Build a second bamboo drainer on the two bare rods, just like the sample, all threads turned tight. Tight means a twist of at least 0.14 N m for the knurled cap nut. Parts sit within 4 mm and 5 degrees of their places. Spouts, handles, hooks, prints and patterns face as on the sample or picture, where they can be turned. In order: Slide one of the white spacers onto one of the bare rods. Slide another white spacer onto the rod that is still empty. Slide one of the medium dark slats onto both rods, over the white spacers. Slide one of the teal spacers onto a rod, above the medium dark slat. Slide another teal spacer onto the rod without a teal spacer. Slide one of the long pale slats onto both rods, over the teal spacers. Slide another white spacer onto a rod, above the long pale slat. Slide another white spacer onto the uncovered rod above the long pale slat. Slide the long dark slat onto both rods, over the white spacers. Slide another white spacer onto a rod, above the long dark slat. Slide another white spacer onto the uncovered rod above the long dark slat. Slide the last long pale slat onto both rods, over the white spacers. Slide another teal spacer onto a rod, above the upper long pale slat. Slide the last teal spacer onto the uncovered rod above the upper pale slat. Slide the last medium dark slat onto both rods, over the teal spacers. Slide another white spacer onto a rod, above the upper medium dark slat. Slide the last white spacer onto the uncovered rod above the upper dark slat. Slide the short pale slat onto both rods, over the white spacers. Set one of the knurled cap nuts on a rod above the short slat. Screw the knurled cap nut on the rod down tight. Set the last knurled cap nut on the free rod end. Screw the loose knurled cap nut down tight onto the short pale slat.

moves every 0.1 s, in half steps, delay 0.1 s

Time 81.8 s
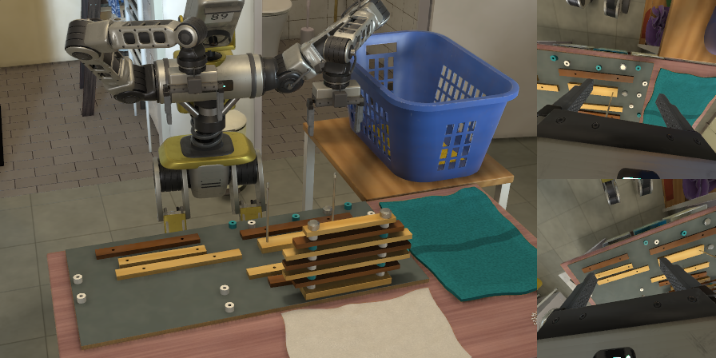C529 R454701685500600500598500519110e387659709 L540718704500600500598500519110e566661771

hold
R500494500 L500494500
R500480500e500482500 L500480500e500482500
R500464500e500464500 L500464500e500464500
R500454500e500454500 L500454500e500454500
R500450500e501454502 L500452500e498454501
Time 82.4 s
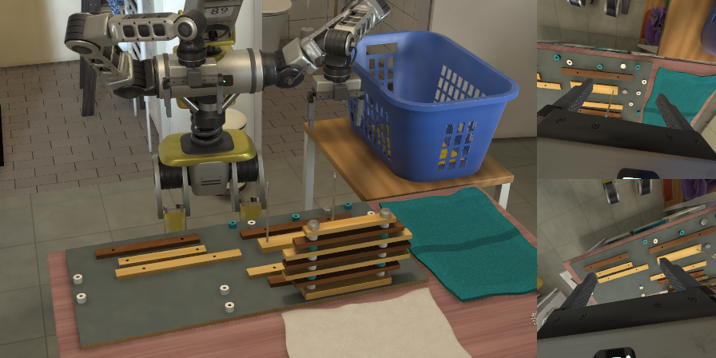C529 R454694685500600500598500519110e387653710 L540711704500600500598500519110e566655771

R500452500e501456502 L500452500e498456501
R500462500e499460498 L500462500e500460500
R500478500e498468497 L500478500e503468498
hold
hold
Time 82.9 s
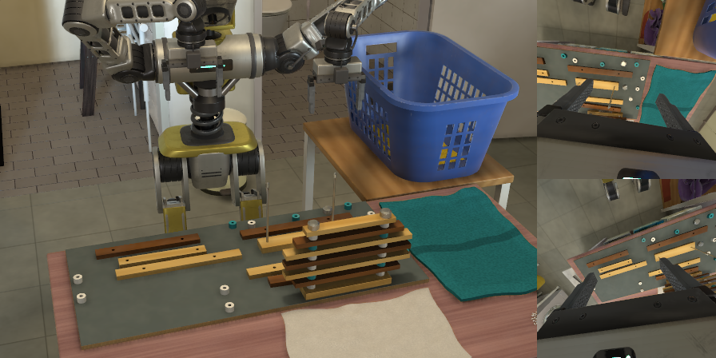C529 R454686685500600500598500519110e387644709 L540703704500600500598500519110e566646771

hold
hold
hold
B500500497
B500500489
B500500477
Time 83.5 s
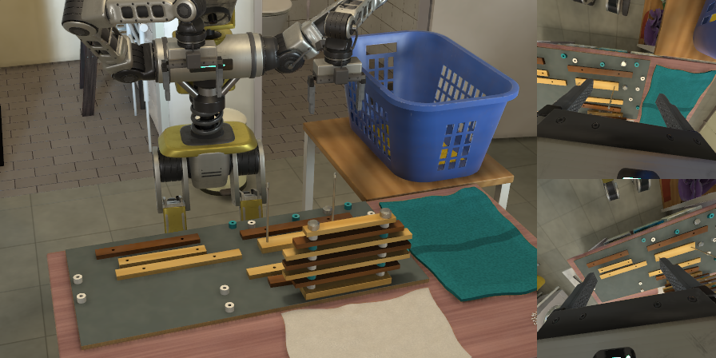C529 R453686685500600500598500518110e386644710 L539703703500600500598500518110e566646769

R497500500 B500500465
L497500500 B500500454
B500500445
L499500498 B500500437
R498500501 L499498498 B500500430
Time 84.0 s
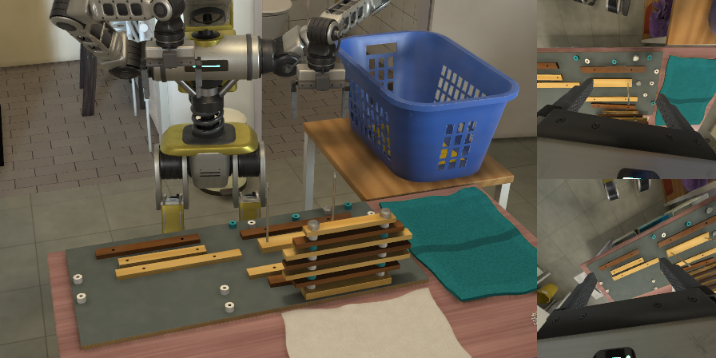C529 R437686686500600500600500502110e374644724 L525703690500600500600500502110e561646749

B500500425
L497500500 B500500423
B500500423
L500500500 B500500424
B500500427
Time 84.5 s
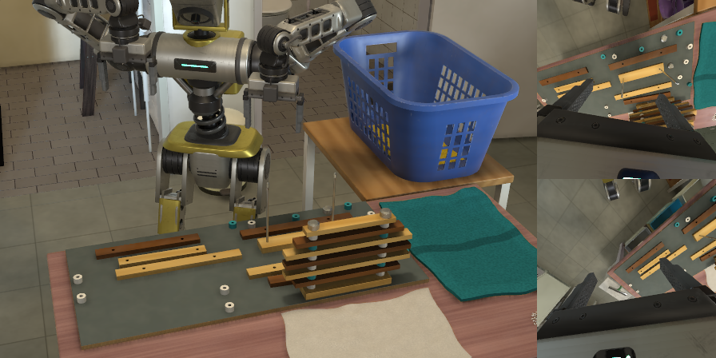C529 R409686695500600500597500474110e359644749 L494703674500600500597500474110e546646720

B500500432
B500500440
B500500449
R502500499 L503500500 B500500459
B500500469
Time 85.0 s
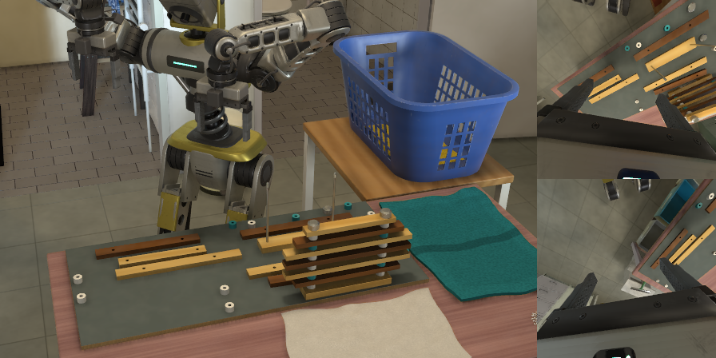C529 R390686708500600500588500453110e354644770 L468703668500600500588500453110e530646702

R502500499 B500500481
hold
R502500499 L503500500
hold
hold
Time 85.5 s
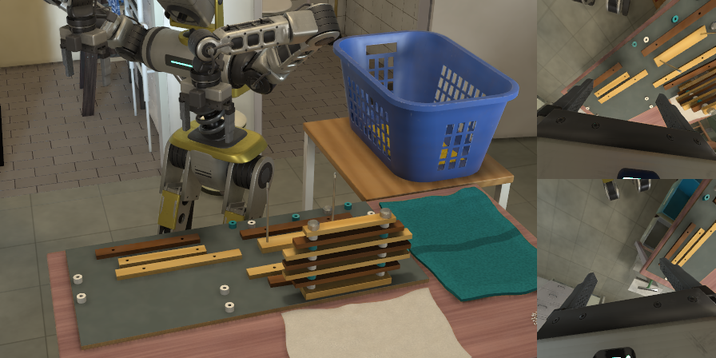C529 R387686711500600500586500449110e353644773 L463703667500600500586500449110e528646700

hold
hold
L500500497498500501500
L501500494497500502500
L503498490494498505500
L505498484489498506500e513500511
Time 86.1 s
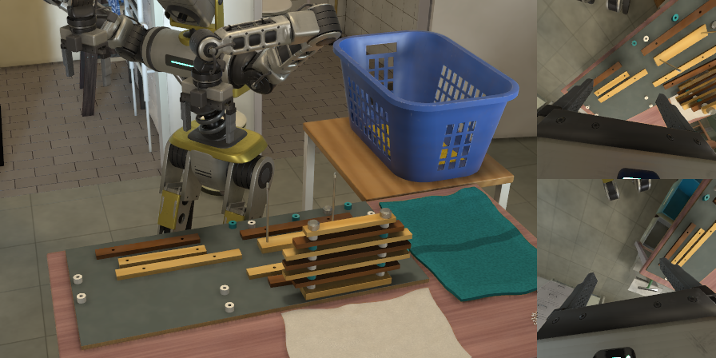C529 R387686711500600500586500449110e353644773 L463702667499600498586500449110e529647700

L506498478486498508500e515498514
L507496472483498510500e521500515
L508494467479498513500e525504517
L508490464479498515500e529506519
L507488462476500518500e533508521
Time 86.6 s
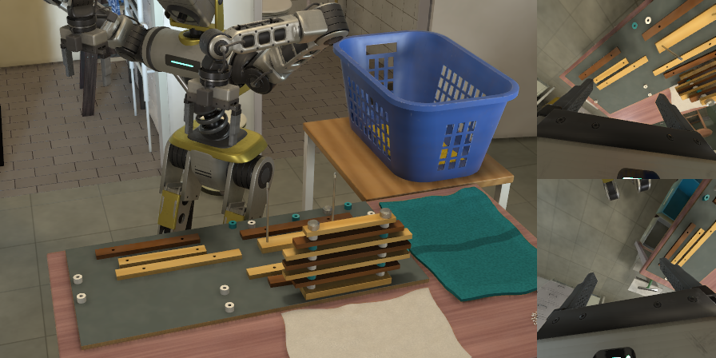C529 R387686711500600500586500448110e353644774 L465701659490598483587500451110e535647704

L508486460471502519500e537512523
L506482458468502521500e538516524
L504476458467504522500e541520525
L501470457463506524500e541524525
L496462458459510528500e543530525
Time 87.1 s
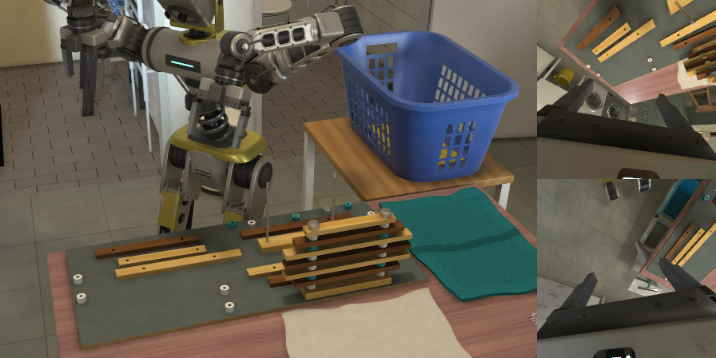C529 R387686711500600500586500449110e353644774 L467696648471585457585503448110e545652711

L490452460454514532500e544538522
L482442466449518532500e543544518
L473434477448522534500e539550513
L464426494444528536500e534554509
L457420516442534535500e531558505
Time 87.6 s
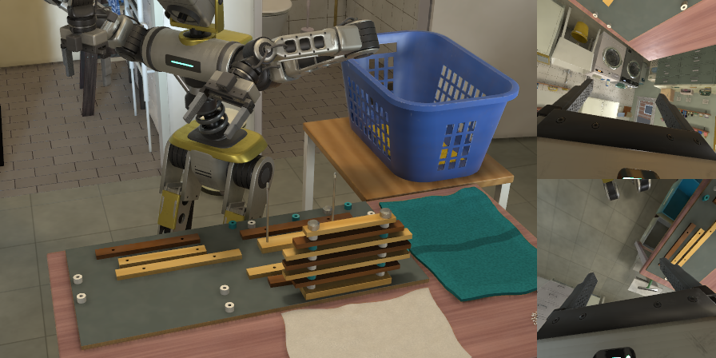C529 R387686711500600500586500449110e353644774 L463683640445551434577500436110e554661715

L451414541441540534500e526562498
L451410561434544531500e518564491
L460408567427542526500
L475412561421536518500
L490422544417524512500
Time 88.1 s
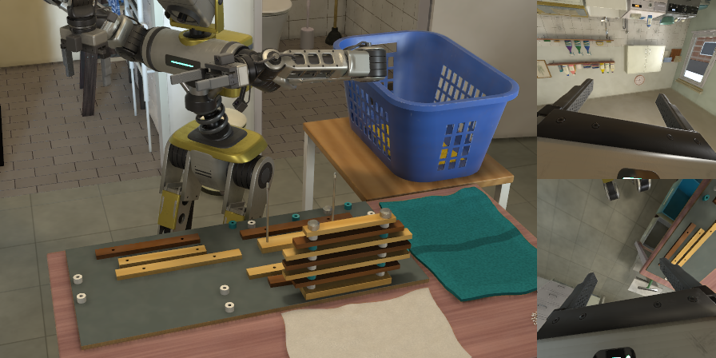C529 R387686711500600500586500449110e353644774 L451660651415493448552474418110e560677714

L499436528413514507500e489554466
L499452523412506502500e486554461
L496470525412504498500
L489486536406504494500
L480508544403506490500e473536460
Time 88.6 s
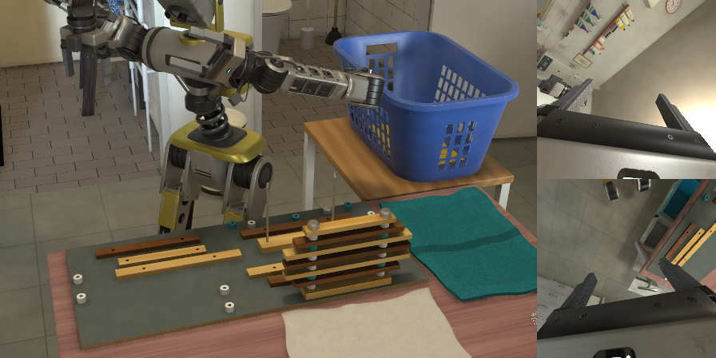C529 R387686711500600500586500449110e353644774 L449644662409461485542417463110e556693703

L472528556399510488500e470530460
L466554562397516484500e466522461
L463576562394520481500e467516462
L466594555397524479500e462512461
L472606546401528476500e460508462
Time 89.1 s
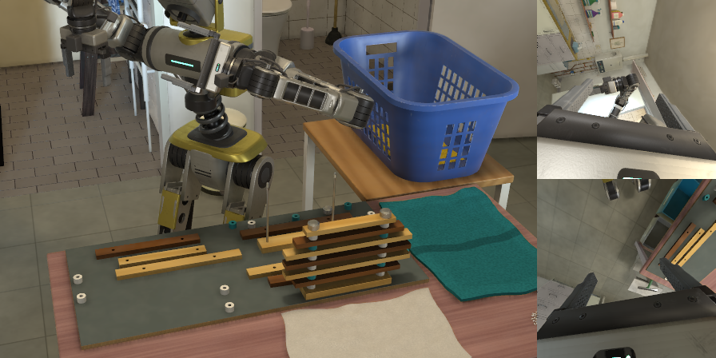C529 R387686711500600500586500448110e353644774 L442655675406478525531413538110e549698695

L478614531404530474500e458500464
L486616515408532473500e458496466
L497614500414534471500e456496468
L508608487420534469500e459488471
L514598475426534467500e461484474
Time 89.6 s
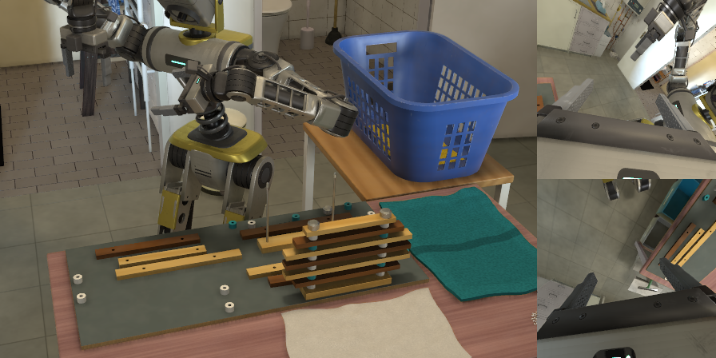C529 R387686711500600500586500449110e353644774 L437685682419535547535464586110e538699685

L521582465434534464500e459480475
L528570460440532462500
L531558455446530463500
L533544453454528464500
L536532454459524465500
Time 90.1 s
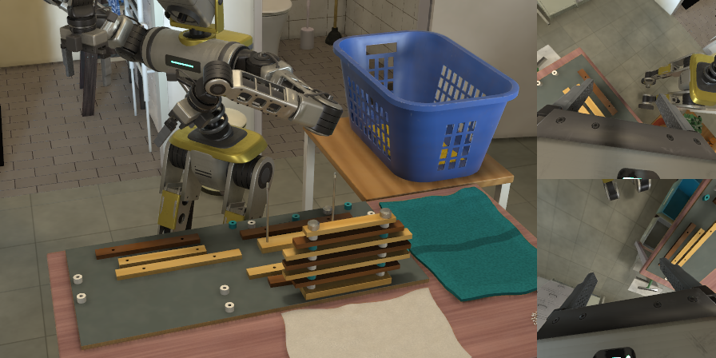C529 R387686711500600500586500449110e353644774 L444707671456585530559502580110e526694678

L534520455465522466500
L532512459469518468500e477474492
L529504466474514472500e481476494
L526500471479512475500
L522498476485510479500
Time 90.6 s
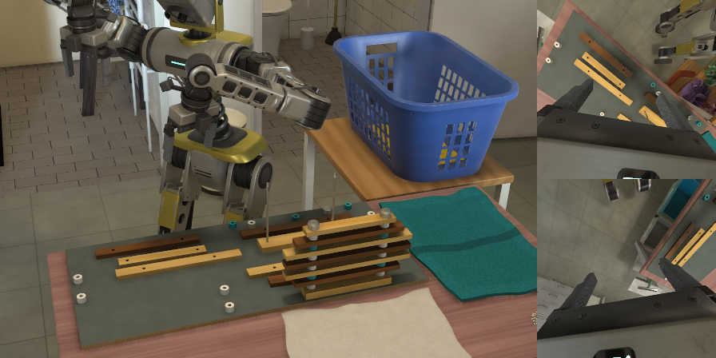C529 R387686711500600500586500448110e353644774 L453711661487599508574504567110e521688676

L517496480487508482500
L514494485491504487500
L508496491494502492500
hold
hold
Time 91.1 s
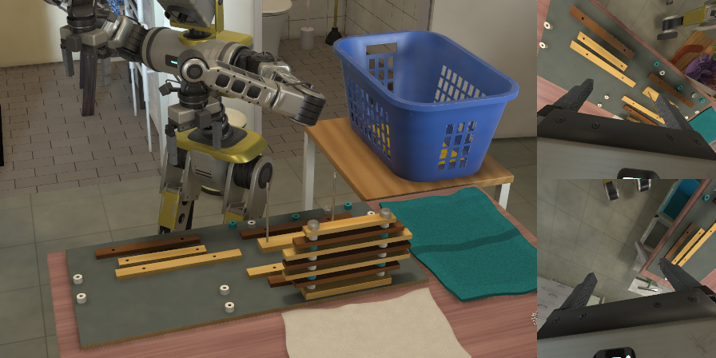C529 R387686711500600500586500449110e354644774 L456710657500600500577500563110e519687676

hold
B500500495
B500500482
B500500465
B500500450
R497500502 L497500502 B500500439
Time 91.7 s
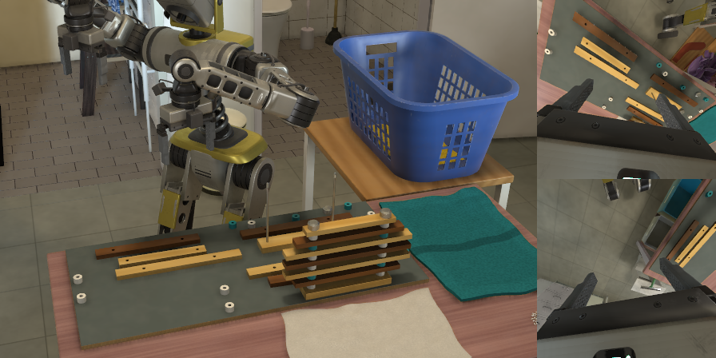C529 R382686716500600500582500443110e353644783 L447710657500600500582500557110e508687670

B500500434
L498500501500502500500 B500500434
B500500440
L502500499500500500500 B500500450
B500500464
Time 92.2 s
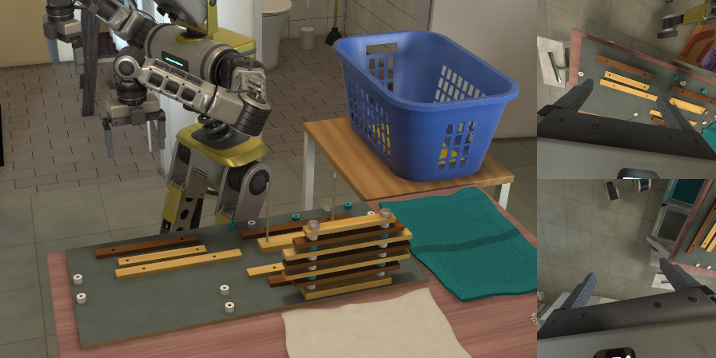C529 R367686735500600500566500425110e355644806 L417710662500600500593500536110e480687661

R502500499 B500500481
B503500495
R502500496 L503500498 B513500501
B525500501
B538500500
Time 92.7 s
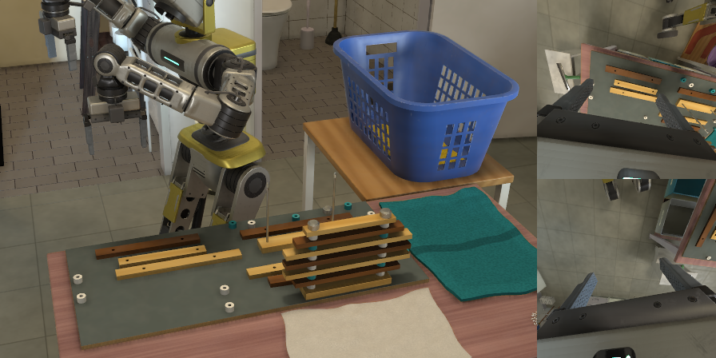C529 R363686737500600500562500422110e352644806 L409710662500600500595500532110e472687657

B548500500
B556500500
B561500500
B563500500
B563500500
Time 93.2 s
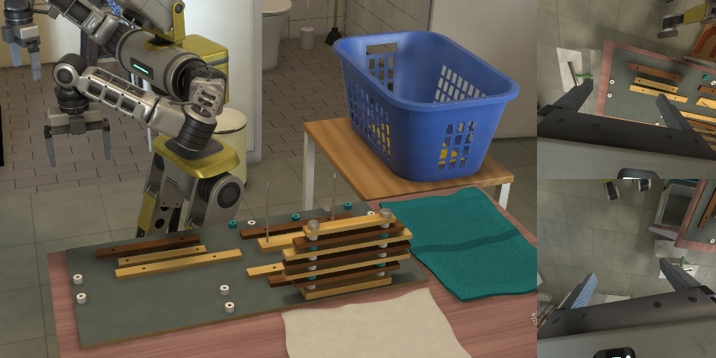C529 R340686719500600500562500422110e328644787 L386710644500600500595500532110e449687638

B561500500
B556500500
B549500500
B539500500
B527500500
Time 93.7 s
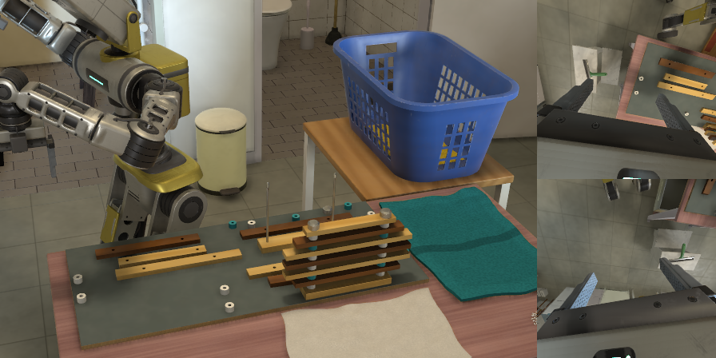C529 R317686701500600500562500422110e309644772 L364711626500600500595500532110e429687623

B515500500
B505500501
B499500504
B499500510
B500500516
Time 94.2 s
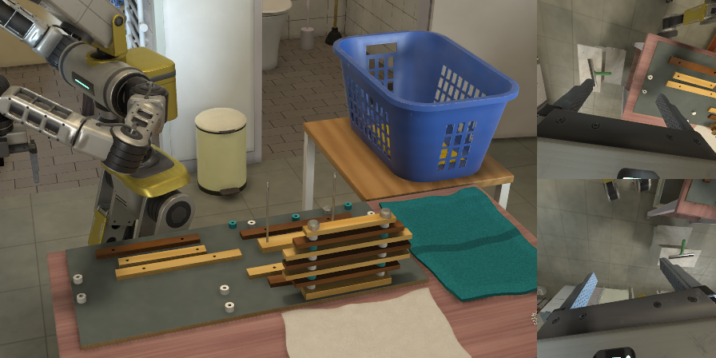C529 R312686696500600500563500422110e302644766 L359710621500600500595500532110e424687618

B501500522
B500500527
B500500532
L503500500 B500500537
R502500499 B501500542
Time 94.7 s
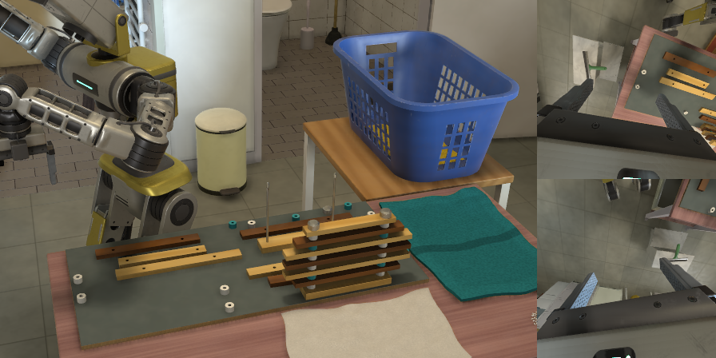C529 R317686688500600500570500429110e301644755 L372710618500600500591500541110e439687622

B500500547
L502500499500498500500 B500500552
B500500557
B500500561
B500500564
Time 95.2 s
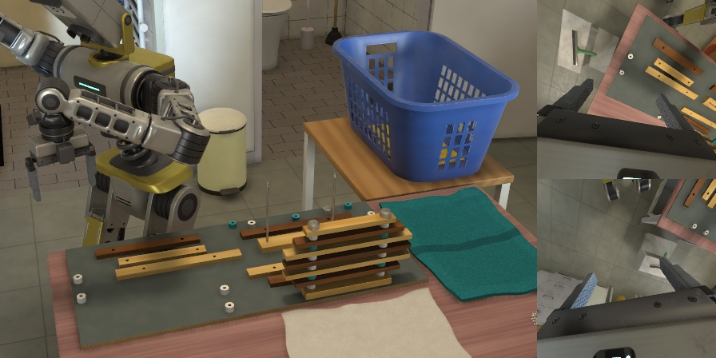C529 R330686672500600500583500444110e300644734 L397710614500600500581500559110e462687632

B500500568
B500500571
R502500499 B500500574
B500500577
B500500580
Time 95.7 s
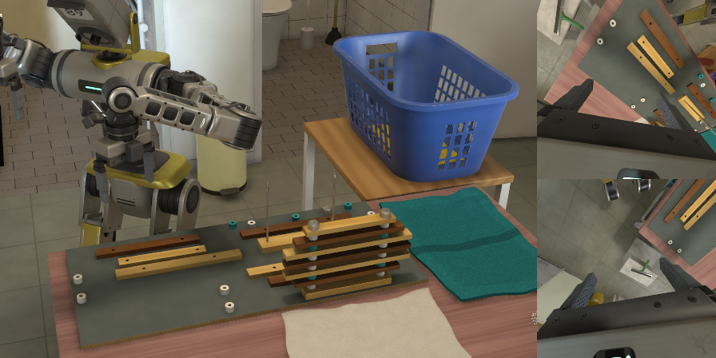C529 R351686656500600500595500468110e307644707 L431710618500600500562500578110e490687652

B500500582
B500500583
B500500584
B500500585
B500500586
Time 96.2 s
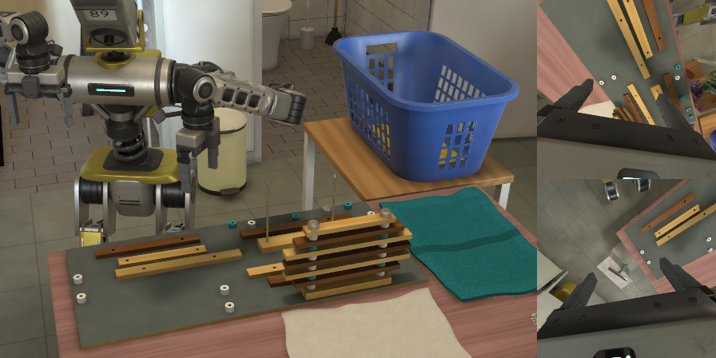C529 R381686645500600500600500498110e323644680 L468710633500600500535500594110e514687685

B500500587
B500500586
B500500586
B500500585
B500500583
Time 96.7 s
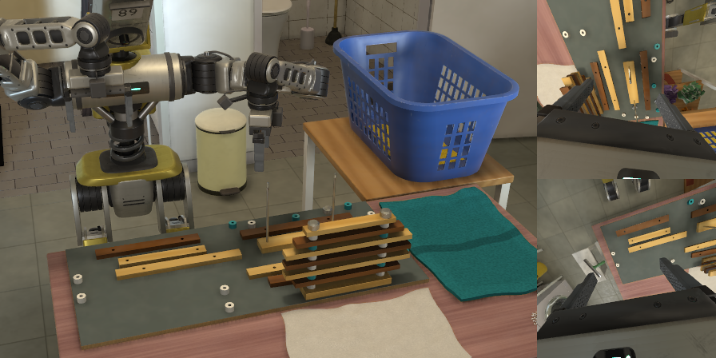C529 R410686643500600500596500528110e342644661 L497710657500600500506500600110e526687716

B500500581
B500500580
B500500578
B500500575
B500500571
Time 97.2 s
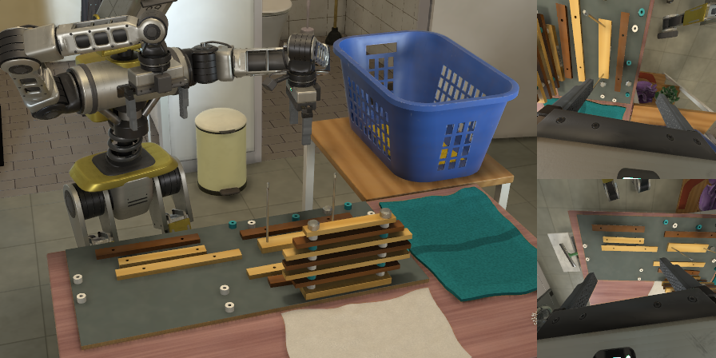C529 R440686650500600500583500555110e369644647 L519710691500600500476500597110e528687755

B500500568
B500500565
B500500561
B500500557
R499500498 B500500552
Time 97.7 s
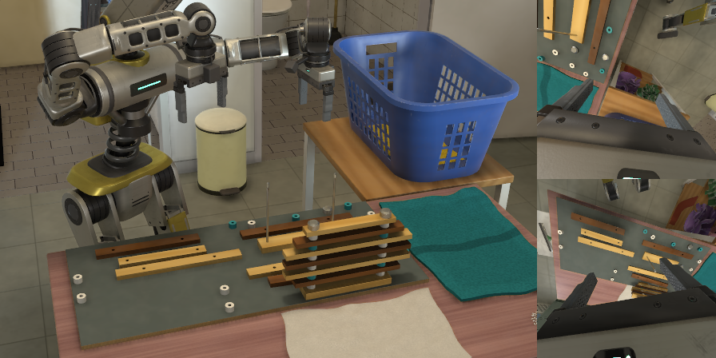C529 R462686663500600500567500575110e395644642 L528710722500600500452500588110e521687787

B500500548
B500500543
B500500538
L499500498 B500500532
R499500498 L500500497 B500500527
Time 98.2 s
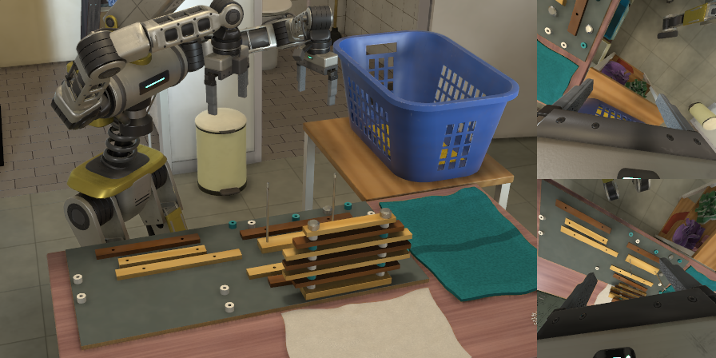C529 R476686676500600500551500586110e415644643 L530710746500600500437500577110e510687809

B500500522
B500500517
L499500498 B500500511
hold
R499500498
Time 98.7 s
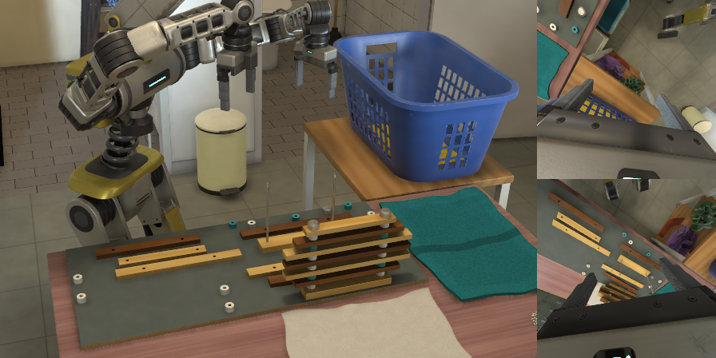C529 R480686681500600500546500589110e420644644 L530710754500600500432500573110e506687815

hold
hold
hold
R500508493501506502500 L504506492498494501500
R498518484504516505500 L509514478496488505500e503496490
